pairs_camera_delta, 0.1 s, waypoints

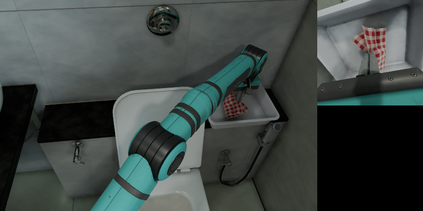R 349 -33 1133, 1 64 77, -99 9 -7, 2. Camera 1464, 2 -68 -73

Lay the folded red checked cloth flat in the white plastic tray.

position x=+41 y=+22 z=+32 rotation rx=+0.6 ry=-1.4 rz=+1.3 grip=-2
